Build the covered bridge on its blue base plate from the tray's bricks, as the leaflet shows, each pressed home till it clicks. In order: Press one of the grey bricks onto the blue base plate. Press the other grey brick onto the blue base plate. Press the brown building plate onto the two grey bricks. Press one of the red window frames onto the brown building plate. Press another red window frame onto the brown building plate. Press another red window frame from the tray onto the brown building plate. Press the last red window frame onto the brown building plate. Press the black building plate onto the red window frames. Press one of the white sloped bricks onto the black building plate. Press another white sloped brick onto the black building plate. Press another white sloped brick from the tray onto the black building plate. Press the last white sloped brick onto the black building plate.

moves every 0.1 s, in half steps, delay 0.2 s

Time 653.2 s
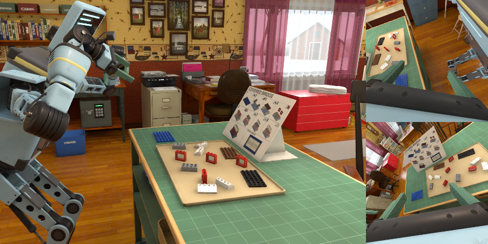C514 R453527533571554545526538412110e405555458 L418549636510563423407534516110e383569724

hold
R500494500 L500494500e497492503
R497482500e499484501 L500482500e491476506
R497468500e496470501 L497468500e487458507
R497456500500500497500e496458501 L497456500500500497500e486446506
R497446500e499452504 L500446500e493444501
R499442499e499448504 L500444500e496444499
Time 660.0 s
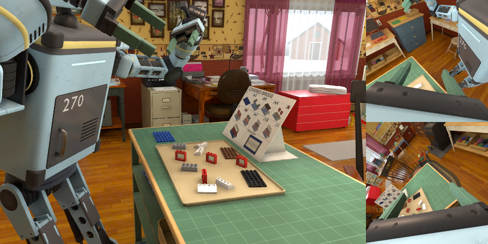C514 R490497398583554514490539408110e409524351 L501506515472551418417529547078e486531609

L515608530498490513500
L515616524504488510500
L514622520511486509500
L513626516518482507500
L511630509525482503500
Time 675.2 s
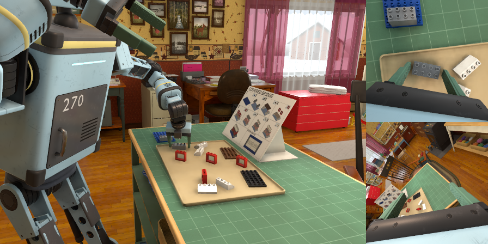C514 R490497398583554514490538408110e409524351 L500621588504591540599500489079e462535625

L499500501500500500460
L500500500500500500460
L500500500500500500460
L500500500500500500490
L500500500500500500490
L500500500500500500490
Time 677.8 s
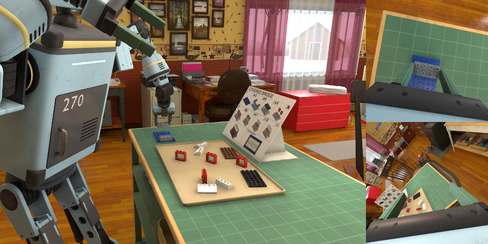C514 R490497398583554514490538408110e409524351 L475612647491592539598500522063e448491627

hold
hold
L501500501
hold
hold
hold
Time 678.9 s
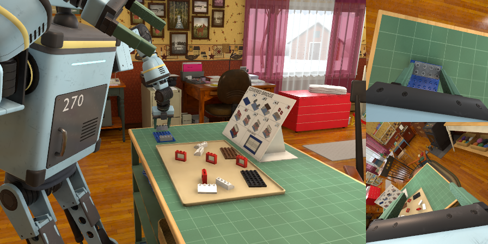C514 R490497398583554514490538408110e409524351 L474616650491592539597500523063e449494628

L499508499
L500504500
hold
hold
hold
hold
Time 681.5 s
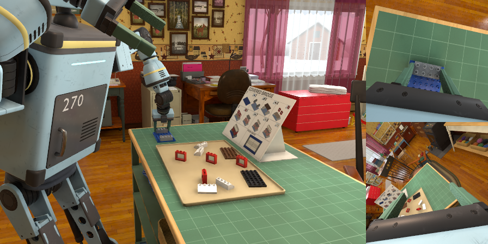C514 R490497398583554514490539408110e409524351 L474619650490591540597500523063e450498629

hold
L500514500
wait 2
L500516500
L500520500496500499500
L500522500
hold
L500520500
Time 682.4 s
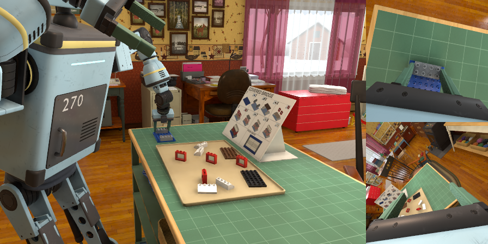C514 R490498397583554514490539408110e409524351 L474620650491592539597500523063e450498629

hold
L500522500
hold
L500522500
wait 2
L500512500
L500502500496500501513
L500500500
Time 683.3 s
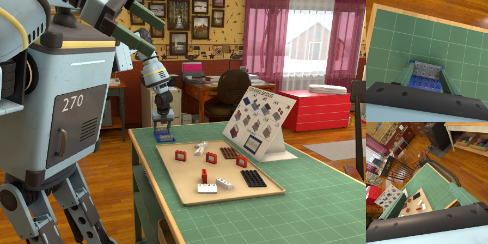C514 R489498397583554514490539408110e409524351 L474621650491592539597500523063e450498629

hold
hold
L499496499
L500476500
L504454496
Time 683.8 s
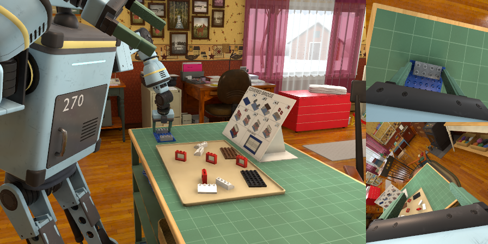C514 R490497398583554514490538408110e409524351 L474621650490592537597501523076e450498629

L523440475500502500500
L547438451499502499503
L566448433497504500500
L576464423496504501500
L581478420494504500500
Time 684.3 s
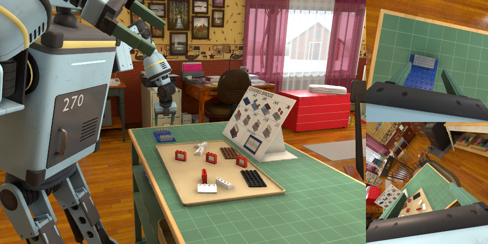C514 R490497398583554514490538408110e409524351 L480608645492592537598500522079e448489627

L583486419496504499500
L584488417496506499500
L583492416496506499500
L584496417496504499500
L584498417496504499500
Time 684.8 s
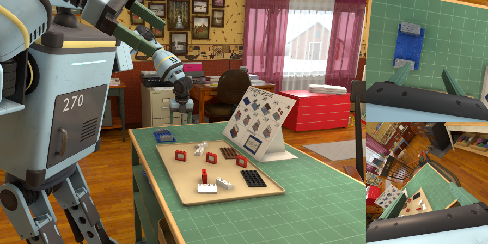C514 R490497398583554514490538408110e409524351 L505601620494594533598500517079e455503629

L584500417496506499500
L584504417e553644462
L584508417499504499500
L587510418497506497500
L587512418496506499500
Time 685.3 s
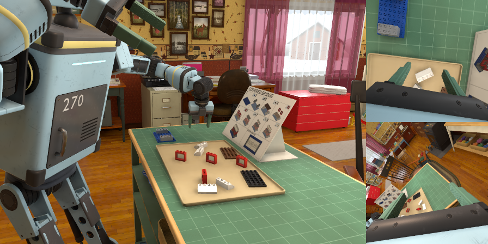C514 R490497398583554514490538408110e409524351 L525601599495595530599501515079e465533625

L584518417496504499500
L583524419497504497500
L577530427497504497500
L557534450
L534534472
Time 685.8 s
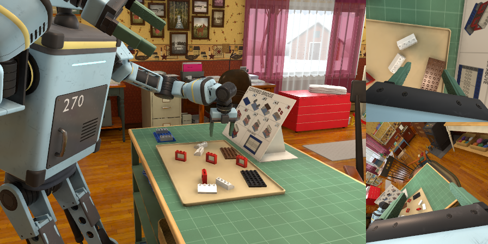C514 R490497398583554514490538408110e409524351 L549605576496596526599501511079e484554602

L516522490
hold
hold
hold
hold
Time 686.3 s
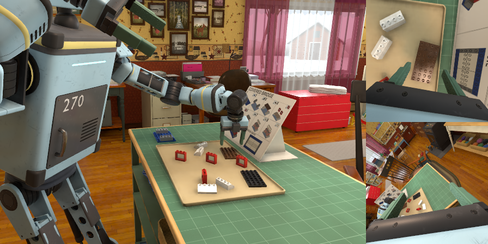C514 R490497398583554514490538408110e409524351 L557611569497597525600500510079e490557591

L496514510500504500460
L493526518500506500460
L494530520500504500460
L496528516500502500461
L497526508
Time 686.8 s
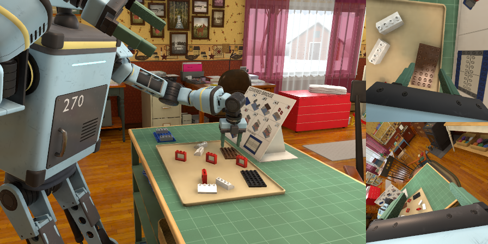C514 R490497398583554514490538408110e409524351 L556615571498597526600500507054e489557592

L499520501
L500512500
L500504500
hold
hold
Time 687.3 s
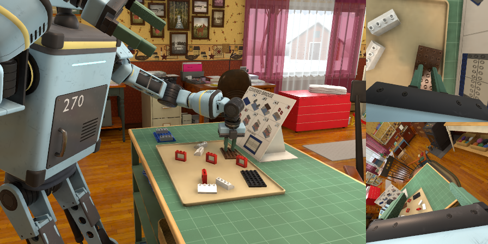C514 R490497398583554514490538408110e409524351 L556620573498597526600500506022e488559593

hold
L500502500
hold
L500504500
L497504500
L492504500
L483504500
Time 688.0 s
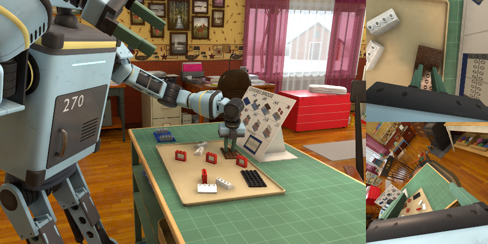C514 R490497398583554514490538408110e409524351 L556620573498597526600500506022e488559593

L480504500
L483504500
L489504500
hold
hold
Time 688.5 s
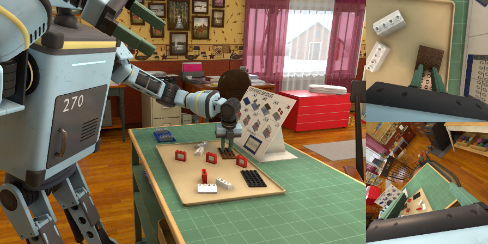C514 R490497398583554514490538408110e409524351 L552620572499597526600500506022e485560595

hold
L500484497
L500464492
L502452484
L500458480500500500540
L502476484500500500540
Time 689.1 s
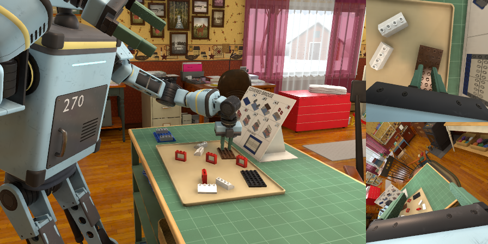C514 R490497398583554514490538408110e409524351 L552617571498597526600500506022e486559596

L500494494500502500540
L500500500500500500537
hold
hold
hold
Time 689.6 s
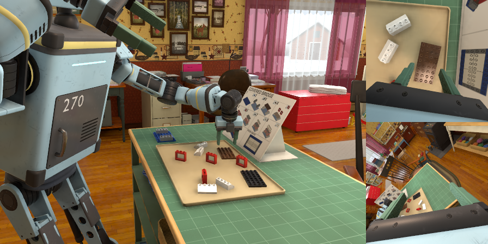C514 R490497398583554514490538408110e409524351 L552611569499597526600500506070e487557596

hold
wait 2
L501520501
L503538503
L501542504
L503536506
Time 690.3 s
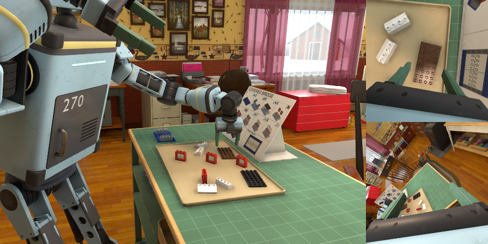C514 R490497398583554514490538408110e409524351 L552614569499597526600500506078e487558595

L501530504
L500524503
L499514501
hold
hold
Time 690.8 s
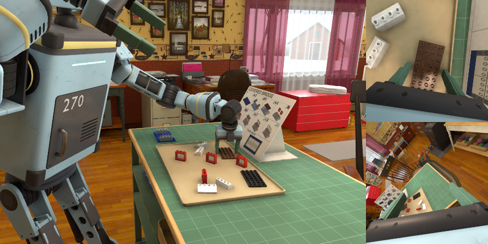C514 R490497398583554514490538408110e409524351 L552622570499597526600500506078e486561593

hold
L500500500500500500460
L500500500500500500460
L500500500500500500460
L500500500500500500460
L500500500500500500490
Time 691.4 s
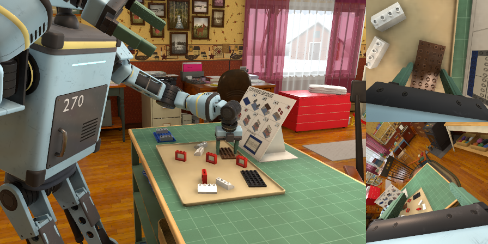C514 R490497398583554514490538408110e409524351 L552622570499597526600500506063e486561593

L500500500500500500490
L500500500500500500490
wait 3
L497472503
L489446511
L467436535500498500500
L441440560501496501500
L426452576501494501500
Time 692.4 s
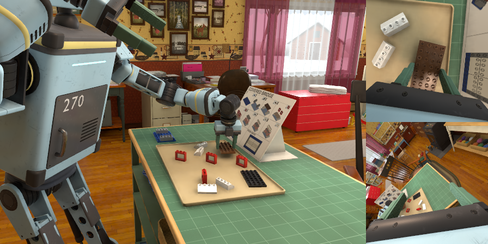C514 R490497398583554514490539408110e409524351 L549613573499597526600499507063e483557600

L417466581500492503500
L416478583499492501500
L416486585499494501500
L416492585499494501500
L414494584499492501500
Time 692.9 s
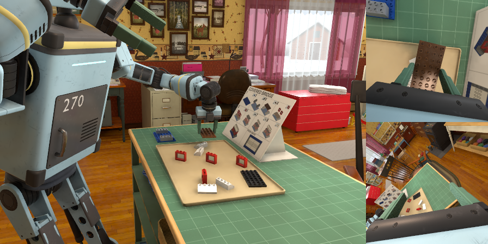C514 R490497398583554514490539408110e409524351 L527604596497597526599499512063e465537624

L416498583499492501500e467336512
L417502584499492501500e470364495
L417508587500492500500
L416516585500492500500
L421520583500492500500
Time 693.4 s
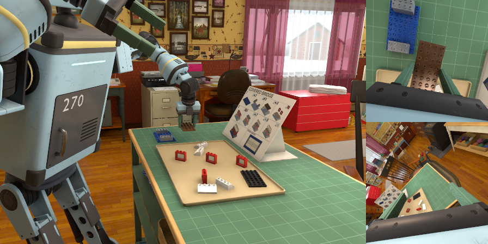C514 R490498398583554514490539408110e409524351 L506604617495597525598500518063e456503628

L426530576501494501500
L447534555
L470532532
L486520514
hold
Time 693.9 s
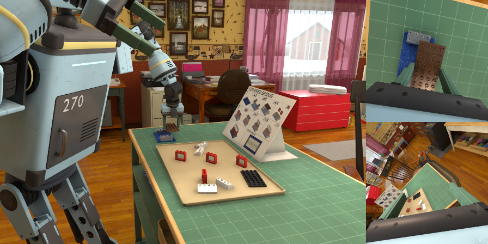C514 R490497398583554514490538408110e409524351 L487612635494597525597500523063e452491626

hold
L501500499
hold
hold
hold
L484504496
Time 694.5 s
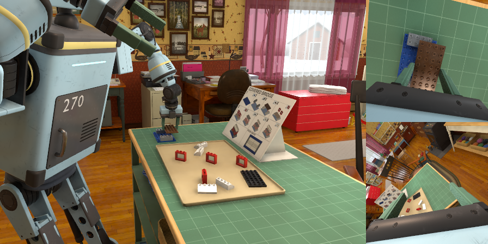C514 R490497398583554514490538408110e409524351 L486613636494596526597500523063e452492626

L468510493
L465510493
L469508494
L482508496
L493508499
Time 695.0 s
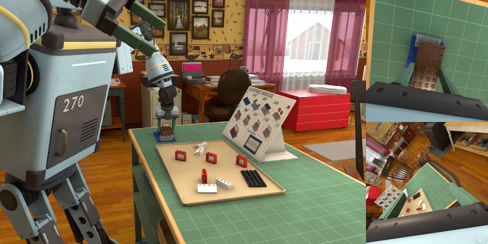C514 R490497398583554514490538408110e409524351 L480615635494596526597500522063e452491626

hold
hold
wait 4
L497500500
hold
hold
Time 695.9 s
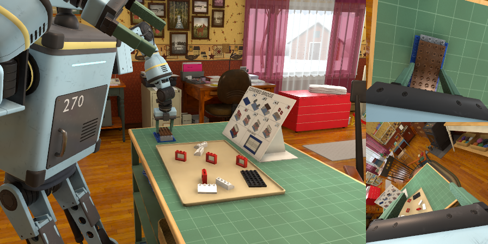C514 R490497398583554514490538408110e409524351 L479616634494597526597500523063e452491626

hold
L501500499
hold
L501502501
hold
L499500501
hold
L500502500
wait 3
L500504500
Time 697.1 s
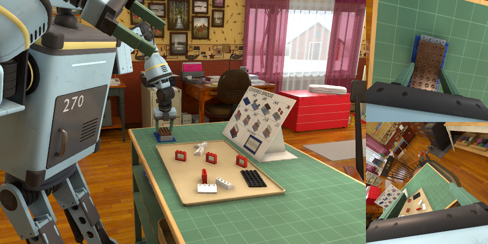C514 R490497398583554514490538408110e409524351 L478616635494596526597500523063e452492626

L500508500
L500510500
L500512500
L500514500
hold
L500514500497500500500
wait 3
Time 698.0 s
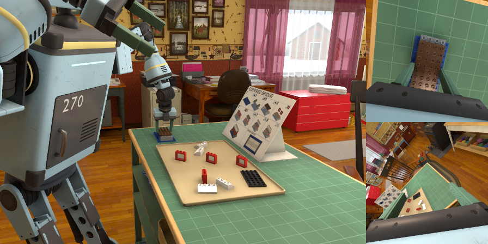C514 R490498398583554514490539408110e409524351 L478616635494596526597500523063e452492626

L500516500
L500520500
L500522500
hold
L500518500
L500520500
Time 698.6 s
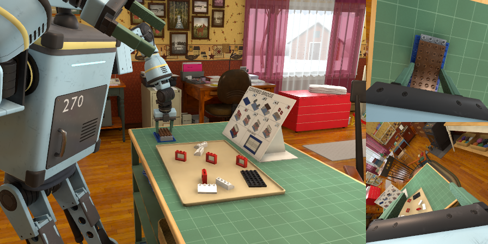C514 R489498398583554514490539408110e409524351 L478617635494596526597500523063e452493627

hold
L500520500
L500518500
hold
L500518500
hold
L500516500
L500510500
L500502500497500500513
L500500500
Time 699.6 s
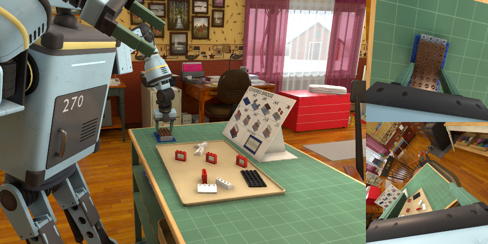C514 R490498398583554514490539408110e409524351 L478618635494596526597500523063e452493627

hold
hold
L500494500
L503474497
L511452489500502500500
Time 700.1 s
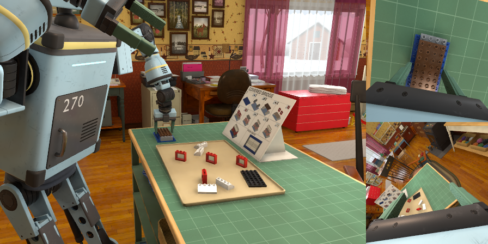C514 R490497398583554514490538408110e410524351 L478618634494597525597500523076e452493627

L537444464500512500500
L563448438501526501486
L574460424504536501500
L577472419504542501500
L576480412503544500500e518544513
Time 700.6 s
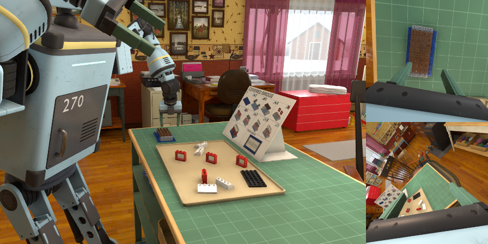C514 R490497398583554514490538408110e409524351 L489605625497596526600500509067e452485624

L572484407504544499500
L569486405504544499500
L565492400504544499500
L558492402503544497500
L546494407503540497500e513664499
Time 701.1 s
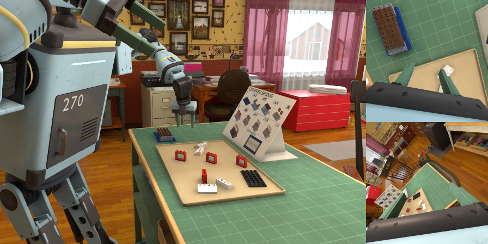C514 R490497398583554514490538408110e409524351 L509599599509595529595501468062e458499627

L542496403504540496500e521670476
L542498392504542496500
L537500383504544496500
L527504381503544497500
L521502381501544496500
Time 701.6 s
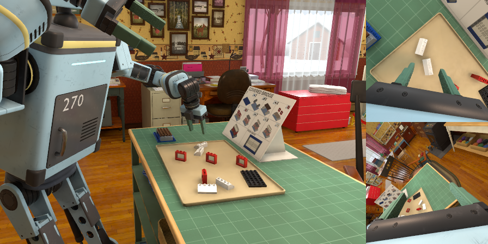C514 R490497398583554514490538408110e409524351 L521598571523594526575500434062e464541623

L515504381503544494500
L507508381501544496500
L500510380501544496500
L494512380500544494500
L489514380500544494500
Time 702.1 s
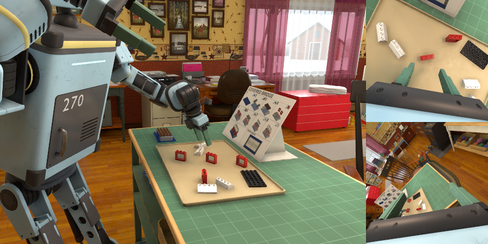C514 R490497398583554514490538408110e409524351 L526600534536592515536501407062e480564598

L484518384500542497500
L481524389500538497500
L484528412499526496500
L489530443499510499500
L495520472
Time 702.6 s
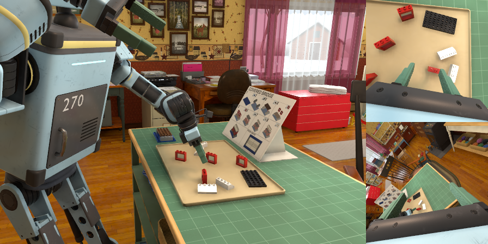C514 R490497398583554514490538408110e409524351 L522604505542591502503501400062e486570581

L497508491
L500502500
hold
hold
L503514500
L506528500
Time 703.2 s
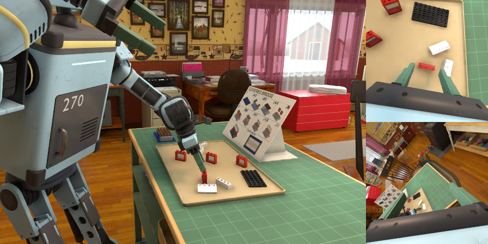C514 R490497398583554514490538408110e409524351 L521608500542591500501500400062e486573575

L507530499
L506526500
L506524500
L506522500
L506520500
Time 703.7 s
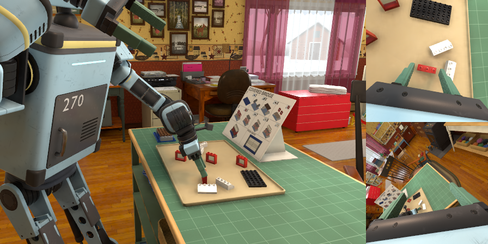C514 R490497398583554514490538408110e409524351 L522614500542591500500500400062e485574575

L504518501
L501512501
L500504500
hold
L500500500500500500460
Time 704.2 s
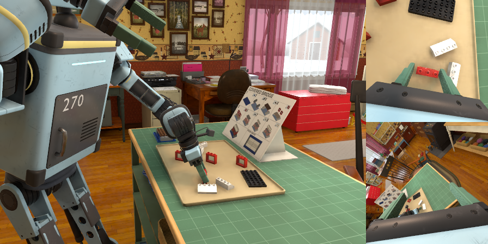C514 R490497398583554514490538408110e409524351 L524619500542591500500500400062e484575575

L500500500500500500460
L500500500500500500460
L500500500500500500490
L500500500500500500490
L500500500500500500490
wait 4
L503474509
L507450524500500497500
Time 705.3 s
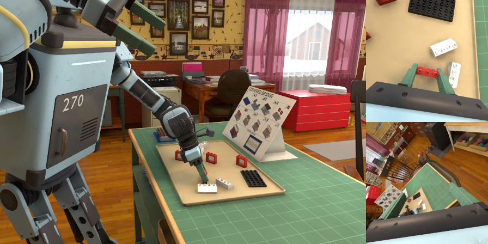C514 R490497398583554514490538408110e409524351 L524619500542591500500500400047e484575575

L518444558500500489500
L529452595500500477500
L530462613499498473500
L527468616500498472500
L520472618500498475500
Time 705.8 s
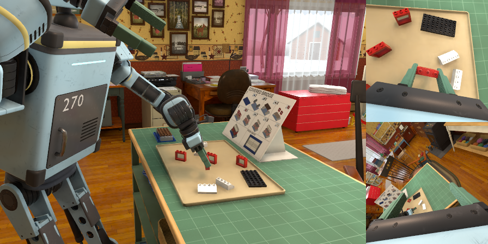C514 R490497398583554514490539408110e409524351 L528607516553585500501500400047e481565594

L513476619500498477500
L506480620500496483500
L497484620502494487500
L486486620500494492500
L475488617500494494500
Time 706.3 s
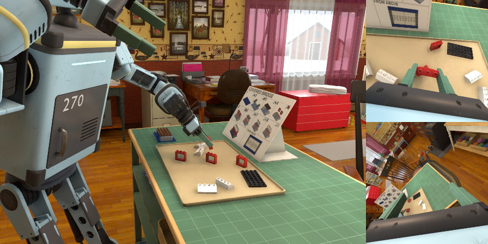C514 R490497398583554514490539408110e409524351 L532601546568573502503500400047e470548617

L462490616501494499500
L452496614500494503500
L441498608499492507500
L434502604500492511500
L427506600498492516500
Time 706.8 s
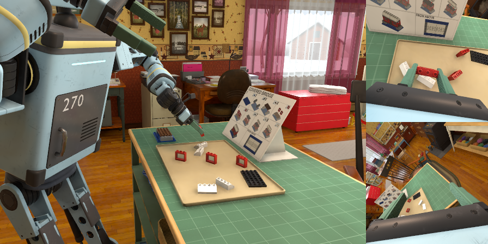C514 R490497398583554514490539408110e409524351 L524598578571570506508500400047e456512629

L423510598497490520500
L421514597498488524500
L421520594495490527500e466452488
L427528594494490528500e473472493
L435536591495490527500
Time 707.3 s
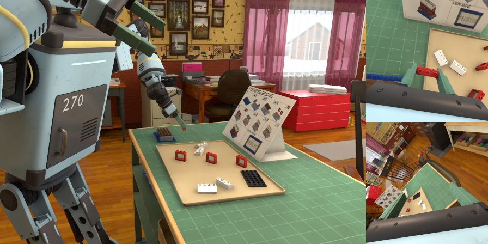C514 R490497398583554514490539408110e409524351 L501601609556582510517500401047e444484626

L455540566497494517500
L476536538499498507500
L490522515
hold
L500500500
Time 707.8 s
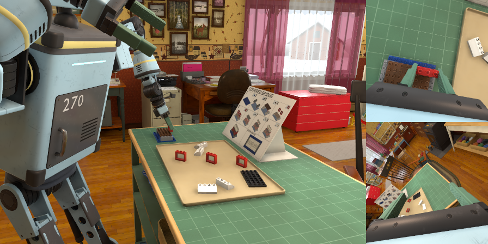C514 R490497398583554514490538408110e409524351 L488609626541591509522500403047e441486627

hold
hold
L500504500
L501506499501500499500
L501506499
